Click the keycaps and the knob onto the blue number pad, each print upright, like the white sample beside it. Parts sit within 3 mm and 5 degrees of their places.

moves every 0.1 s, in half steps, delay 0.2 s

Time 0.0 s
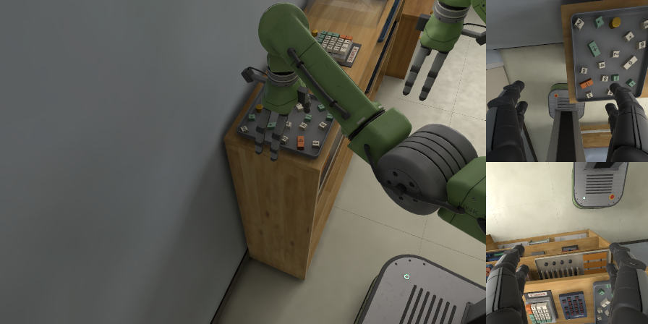C555 R596657417500600500446500416126t518426647i518574647m482574647r482426647e641620359 L511657381500600500554500584126t518574647i518426647m482426647r482574647e556609320

R502498498 L502498498
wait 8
L500500494
R500498498502500502500t500506500i500494500m500494500r500506500 L500498484
R500498496502500504500t500512500i500489500m500489500r500511500 L499498470
R502498496504500506500t500511500i500489500m500489500r500511500 L501498448
R502496496506500508500t500509499i500490499m500490499r500510499 L501500426
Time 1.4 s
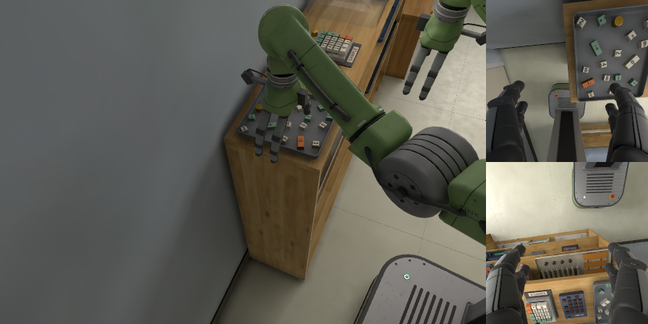C555 R596657417499600500446500416124t518430647i518570647m482570647r482430647e641620359 L511657380500600500554500584126t518574647i518426647m482426647r482574647e556610319

R502496496506500508500t500506500i500489500m500489500r500511500e510510486 L498498412
R502496496506500510500t500505500i500489500m500489500r500511500 L498498410
R502498498506500510500t500505500i500488500m500488500r500512500 L498500410
R502498498506500510500t500507500i500489498m500489498r500511498 L498502410
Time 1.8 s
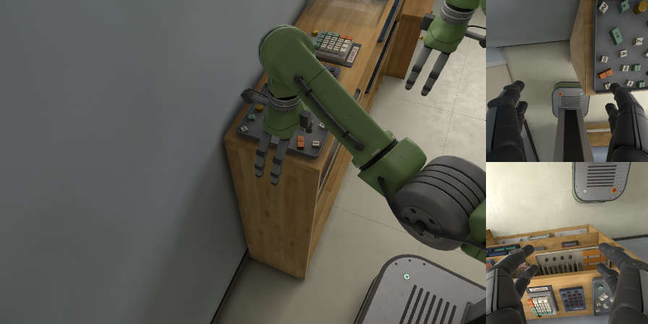C555 R596656417494600504446500416097t518442647i518555647m482555647r482445647e643623357 L511657364500600501554500584126t518574647i518426647m482426647r482574647e560613309

R502498498506500510500t500508500i500489493m500489493r500511493 L498500412
R502498498506500510500t500508500i500488487m500488487r500512487 L498500410
R502496498506500510500t500509497i500488486m500488486r500512486 L498500410
R504496498508500510500t500509494i500489491m500489491r500511491 L498500410
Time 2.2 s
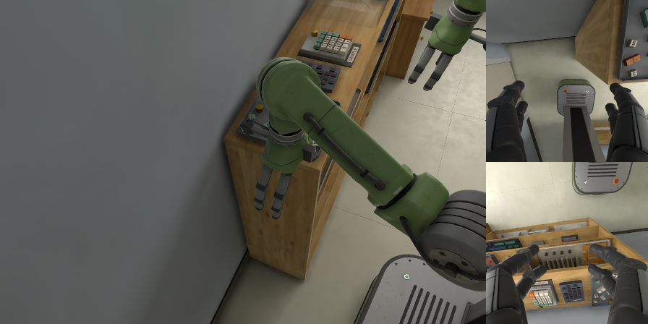C555 R596656417486599509446500416073t518451647i518540642m482540642r482460642e645625354 L511657346500600501554499584126t518574647i518426647m482426647r482574647e565615297

R504498498508500510500t500509490i500489496m500489496r500511496 L498500410
R502498498506500510500t500511487i500490499m500490499r500510499 L498500412
R502498498506500508500t500511490i500489499m500489499r500511499 L498500418
R502498498504500508500t500508495i500495500m500495500r500505500 L499500430
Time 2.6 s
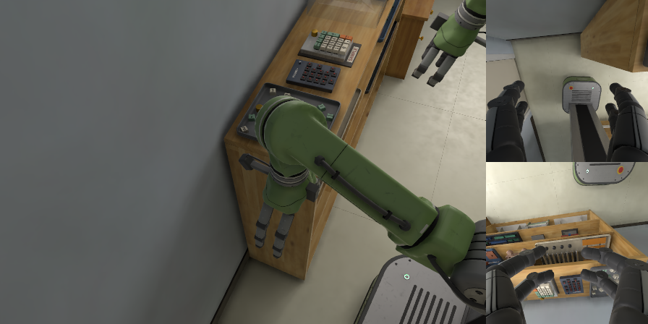C555 R596656416478597514446500416043t518465636i518524631m482524631r482476631e647628349 L510657325500600501554499584126t518574647i518426647m482426647r482574647e573616285

R502498498504500506500t500507498i500495500m500495500r500505500 L501500448
R502498500502500504500t500507499 L501500468
Rt500506500 L502500484
Rt500505500
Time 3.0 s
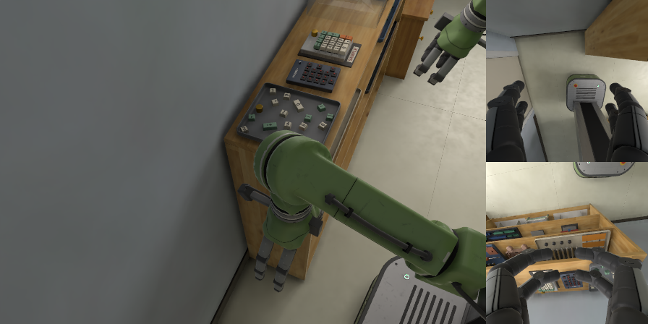C555 R596655416474595517446500416027t518475631i518518631m482518631r482482631e648629347 L510657314500600501554500584126t518574647i518426647m482426647r482574647e576616282

Rt500505500
Rt500501499i500497499m500497499r500503499
Rt500505497i500490495m500490495r500510495
Rt500501499i500498499m500498499r500502499
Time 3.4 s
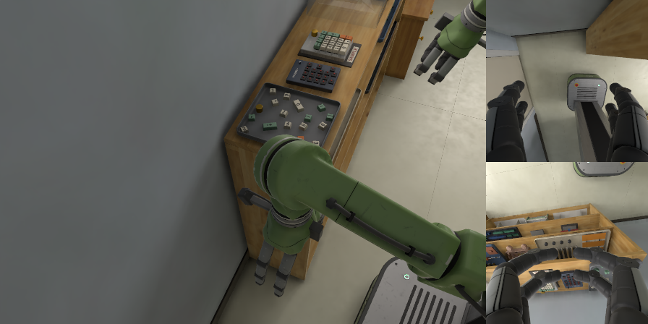C555 R596655417474595516446500416019t518481631i518516631m482516631r482484631e648629347 L510657313500600500554500584126t518574647i518426647m482426647r482574647e577615281

R502498498t500502501i500503501m500503501r500497501
R504498498
hold
hold
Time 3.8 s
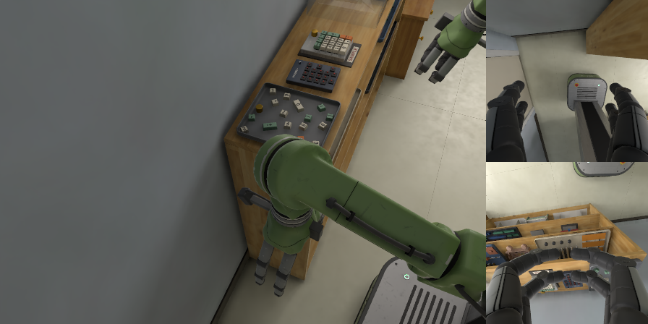C555 R596655416474595516446500416014t518484630i518514629m482514629r482486629e648629347 L510657313500600500554500584126t518574647i518426647m482426647r482574647e577615281

hold
B504499503
B514495513
B528491525
B539488534
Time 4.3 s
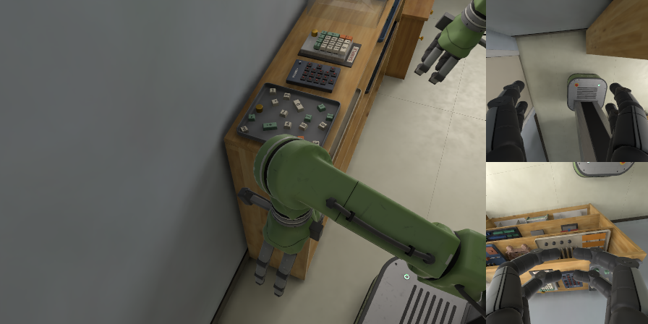C555 R595655417474595516447500415016t518484631i518516630m482516630r482484630e646629349 L510657313500600500554500584126t518574647i518426647m482426647r482574647e576615282

B542487536
B537488532
B525492522
hold
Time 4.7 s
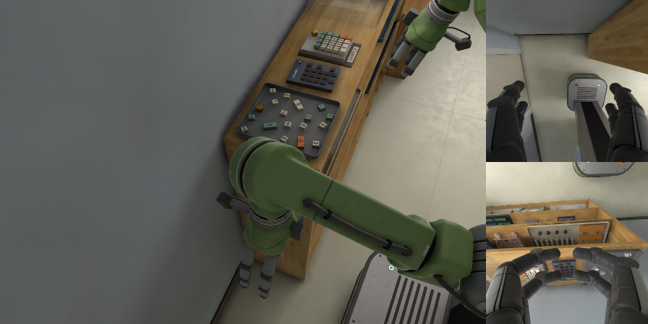C555 R577655424473595514454500411016t518484631i518516630m482516630r482484630e635629360 L500657313500600500546500589126t518574647i518426647m482426647r482574647e569615288

hold
hold
hold
R492504506
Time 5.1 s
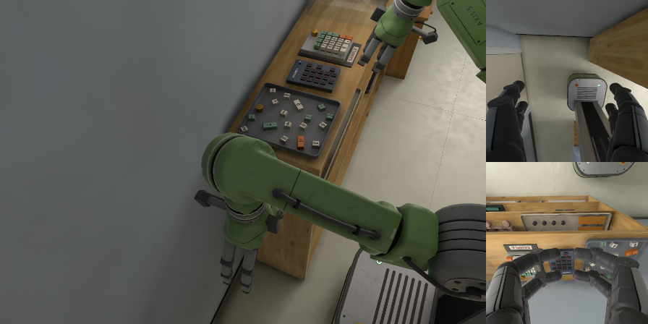C555 R567655428473595513457500410016t518484631i518516630m482516630r482484630e629628364 L495657314500600500543500590126t518574647i518426647m482426647r482574647e567615291

hold
hold
hold
hold
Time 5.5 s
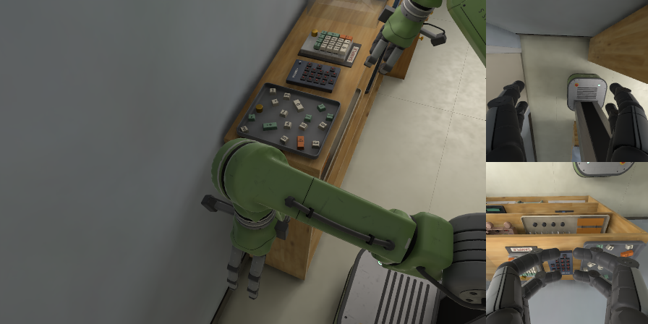C555 R568655427472595513457500410016t518484631i518516630m482516630r482484630e629629365 L496657314500600500543500590126t518574647i518426647m482426647r482574647e566615291

hold
hold
R500506500e498508502 L500506500e498506500
R498522502e498522502 L498522502e498522500
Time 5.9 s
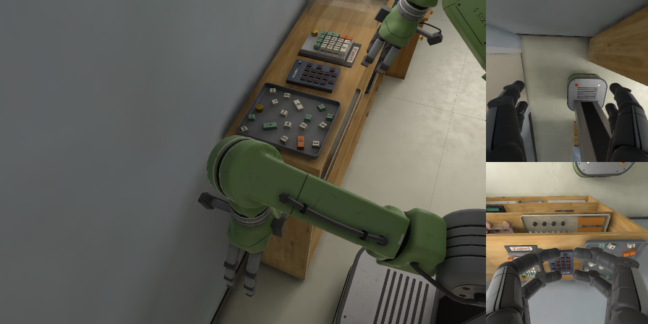C555 R568655427472595513457500410016t518484631i518516630m482516630r482484630e629629365 L496657314500600500543500590126t518574647i518426647m482426647r482574647e566615291

R498540502e500536500 L498538502e500538500
R500548500e500544500 L500548500e500546500
R502548498e500548500 L502550500e500548500
R502542498e500546502 L504542498e500546500
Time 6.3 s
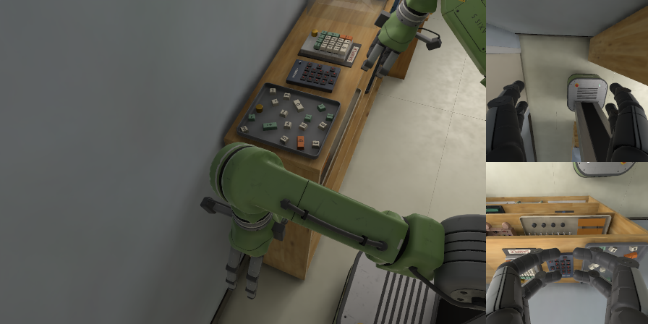C555 R568660427472595513457500410016t518484631i518516630m482516630r482484630e629633365 L496661314500600500543500590126t518574647i518426647m482426647r482574647e566620291

R502528500e498534502 L502526498e498532500
R502510500 L502510498
hold
hold
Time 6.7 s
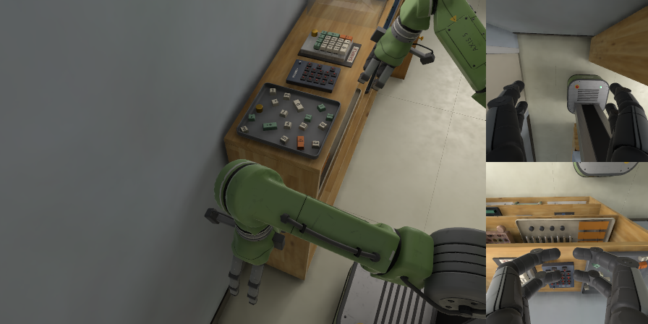C555 R568669427472595513457500410016t518484631i518516630m482516630r482484630e629642365 L496670314500600500543500590126t518574647i518426647m482426647r482574647e566629291

hold
hold
R490496502
R476490506500502500500
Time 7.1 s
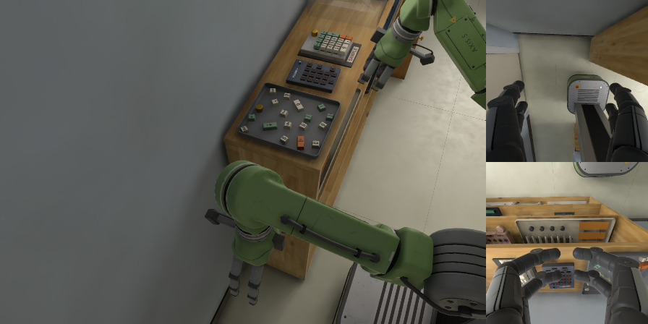C555 R568669427472595513457500410016t518484631i518516630m482516630r482484630e629642365 L496671314500600500543500590126t518574647i518426647m482426647r482574647e566629291

R456484515500504500500
R442480519500504500500
R432474521500504500500
R428472521500504500500
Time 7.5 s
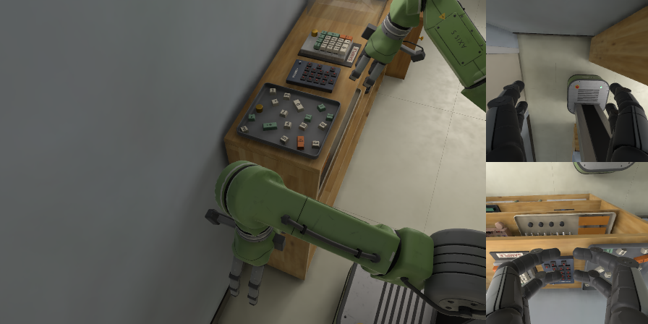C555 R561666429473595513456500410016t518484631i518516630m482516630r482484630e626642369 L496670313500600500543500590126t518574647i518426647m482426647r482574647e566629291

R426472523500506502500
R428472523500506502500
R434474521
R442476517502504502500
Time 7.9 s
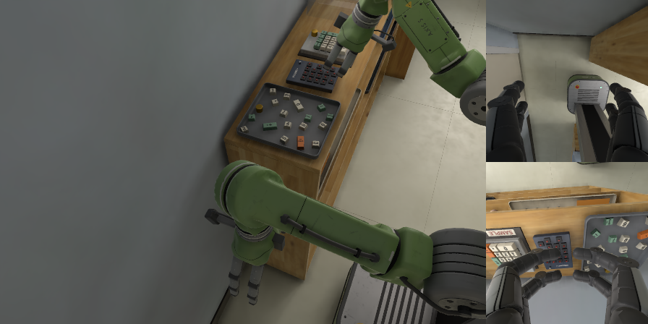C555 R544660435473595514452500412016t518484631i518516630m482516630r482484630e611640383 L496671314500600500543500590126t518574647i518426647m482426647r482574647e566629291

R460482511
R478490506
R492494502500502500500
R498496500 L502498500
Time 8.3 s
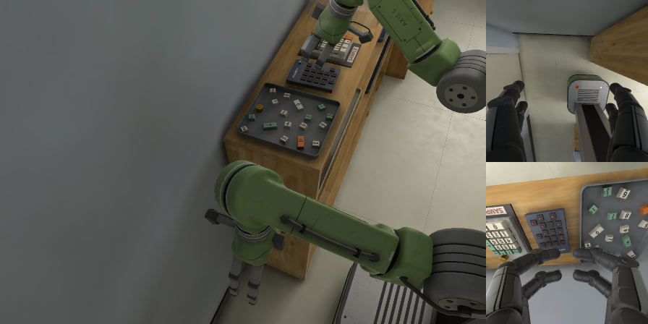C555 R534657438473595515450500413016t518484631i518516630m482516630r482484630e603638389 L496671314500600500543500590126t518574647i518426647m482426647r482574647e566629291

hold
R502500500
hold
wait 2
R502506488
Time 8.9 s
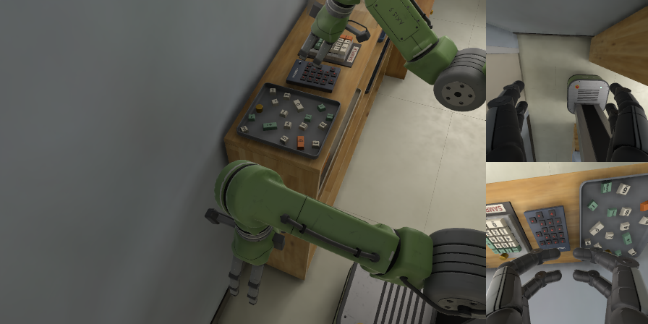C555 R534657438474595516449500414016t518484631i518516630m482516630r482484630e603638389 L496670314500600500543500590126t518574647i518426647m482426647r482574647e566629291

R502516474502500500500
R501528456506502498500
R499538442506504496500
R499550430506504496500
R499554428508502496500
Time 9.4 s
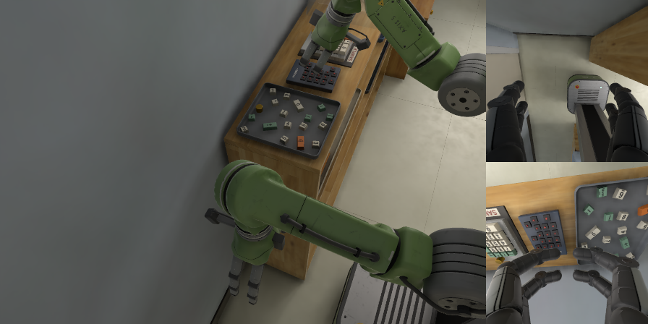C555 R534661432475595518449503414016t518484631i518516630m482516630r482484630e607641384 L496670314500600500543500590126t518574647i518426647m482426647r482574647e566629291

R499554428508502496500
R499550430506504496500
R499544434506504498500
R499534444506502498500
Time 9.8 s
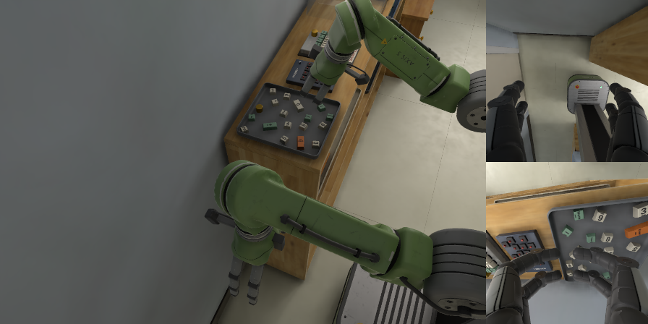C555 R533671419478595524447509416016t518484631i518516630m482516630r482484630e612645379 L496670314500600500543500590126t518574647i518426647m482426647r482574647e566629291

R501522460
R502514474500500498500
R502506488
R502500496500500500500
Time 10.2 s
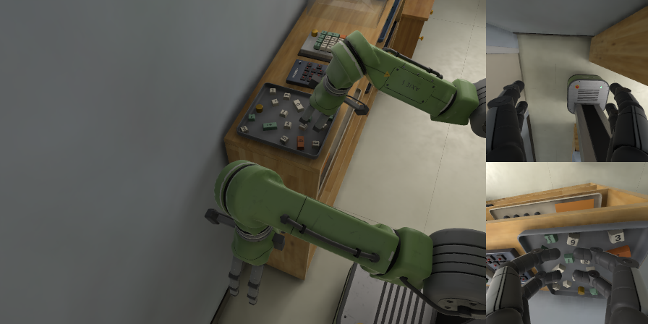C555 R533679407481594528446513417016t518484631i518516630m482516630r482484630e616647377 L496671314500600500543500590126t518574647i518426647m482426647r482574647e566629291

R502498500
hold
hold
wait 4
R500500500
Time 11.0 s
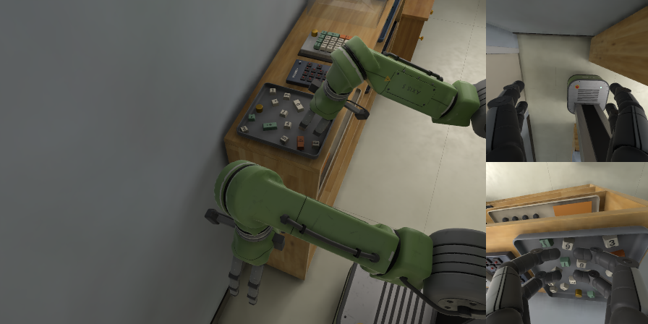C555 R533680406481594528446514417016t518484631i518516630m482516630r482484630e617647377 L496671314500600500543500590126t518574647i518426647m482426647r482574647e566629291

hold
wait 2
R502508500
R502518500500502500500
R502518500
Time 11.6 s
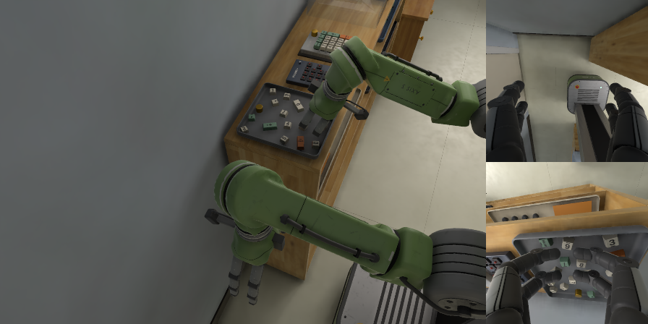C555 R533680406481594528446514417016t518484631i518516630m482516630r482484630e616647377 L496671314500600500543500590126t518574647i518426647m482426647r482574647e566629291

R500510498
hold
R502500500
hold
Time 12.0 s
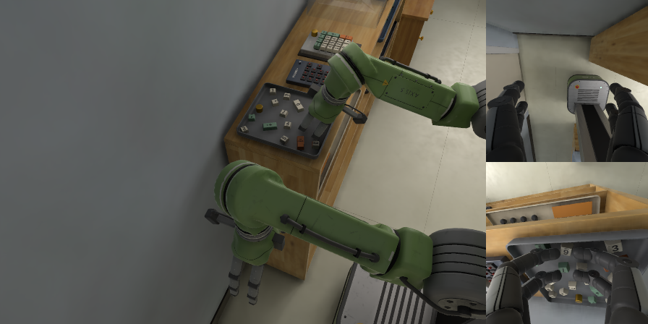C555 R533683406482594528445514418016t518484631i518516630m482516630r482484630e617647377 L496671314500600500543500590126t518574647i518426647m482426647r482574647e566629291

hold
Rt500503500i500498500m500498500r500502500
Rt500506500i500496500m500496500r500504500
Ri500496500m500496500r500504500
Rt500499500i500501500m500496500r500504500
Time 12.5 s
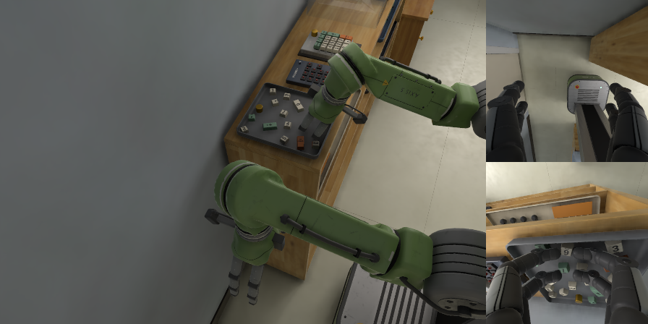C555 R533683406482594528445514418014t518486631i518515630m482515630r482485630e617647377 L496671314500600500543500590126t518574647i518426647m482426647r482574647e566629291

Ri500500499m500496500r500504500
Rm500496500r500504500
Rm500495500r500505500
Rm500495500r500505500
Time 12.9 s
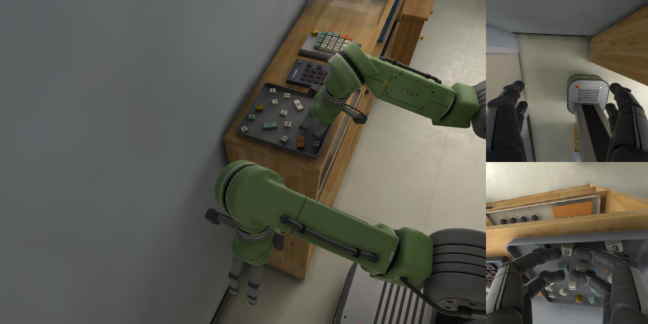C555 R533683406482594528445514418014t518485631i518515630m482510630r482490630e617647377 L496671314500600500543500590126t518574647i518426647m482426647r482574647e566629291

Rt500501499m500498500r500502500
Rt500504498i500496498m500498498r500502498
Rt500503500i500498500m500497500r500503500
R502496498t500501500i500499500m500499499r500501499
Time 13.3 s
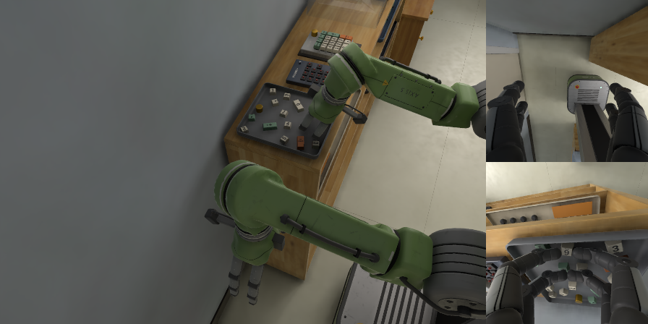C555 R533683406482594528445514418013t518486630i518515630m482507630r482493630e617647377 L496670314500600500543500590126t518574647i518426647m482426647r482574647e566629291

R502492498t500502499i500497499m500496498r500504498
hold
Rt500503499i500496498
Rm500496498r500504498
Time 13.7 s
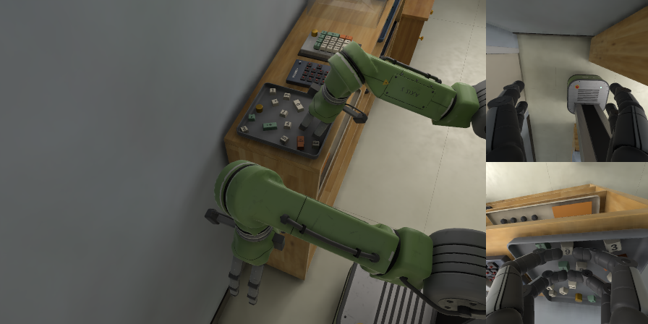C555 R533682406481594528445514418012t518487630i518515630m482506630r482494630e617647377 L496671314500600500543500590126t518574647i518426647m482426647r482574647e566629291

hold
Rt500502499i500497499m500497499r500503499
R502500500t500501500i500499500m500499500r500501500
Rt500499500i500501500m500501500r500499500
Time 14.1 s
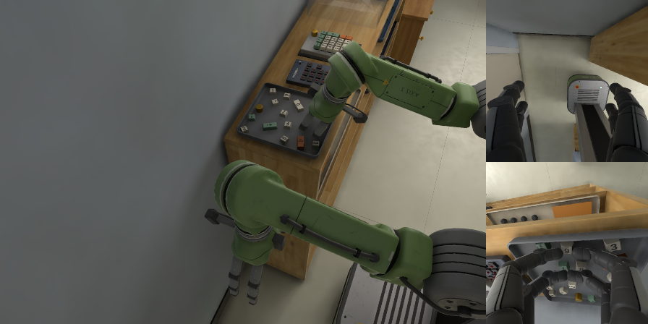C555 R533682406482594528445514418011t518488631i518515630m482506630r482494630e617647377 L496671314500600500543500590126t518574647i518426647m482426647r482574647e566629291

R502500500t500498500m500501500r500499500
R502500500t500497500i500503500m500502500r500498500
R502502500t500496500i500504500m500509500r500491500
R502502500t500498500i500503500
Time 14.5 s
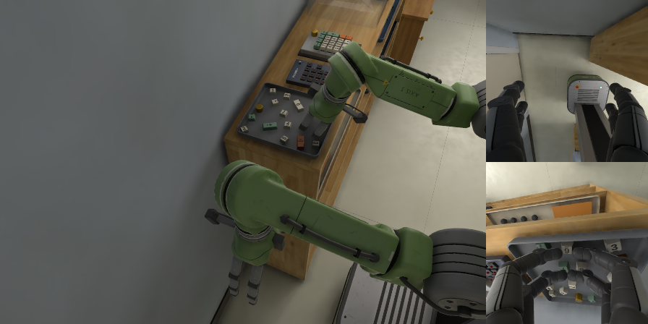C555 R533682406482594528445514418013t518486631i518515630m482508631r482492631e617647377 L496671314500600500543500590126t518574647i518426647m482426647r482574647e566629291

R502502500i500499500
hold
hold
hold
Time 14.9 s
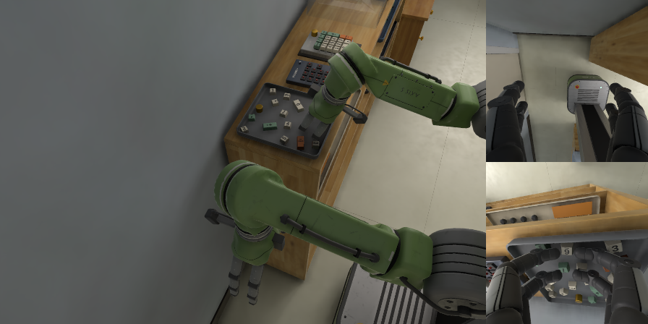C555 R533683406482594528445514418018t518484631i518518630m482516631r482484631e617647377 L496671314500600500543500590126t518574647i518426647m482426647r482574647e566629291

R502492498
R502486498
R500482498
R500482500
R502488500
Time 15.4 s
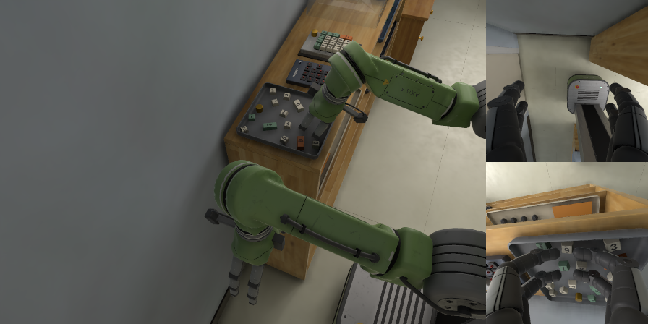C555 R533682406482594528445514418016t518484631i518516630m482516631r482484631e617647377 L496671314500600500543500590126t518574647i518426647m482426647r482574647e566629291

hold
hold
hold
R500500498500494500500
R498500498500490500500
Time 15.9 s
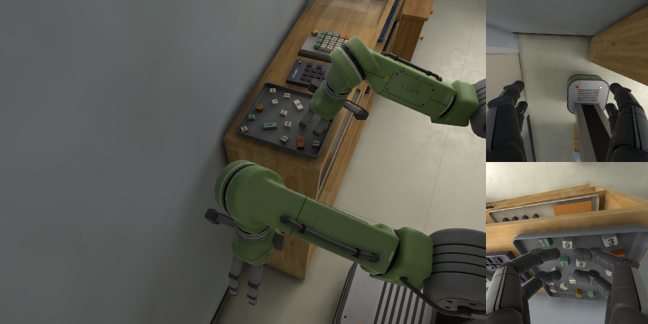C555 R533679406481594528445514418016t518484631i518516630m482516631r482484631e616647377 L496671314500600500543500590126t518574647i518426647m482426647r482574647e566629291

R498500500502490500500
R498500500502492500500
R500500498500494500500
hold
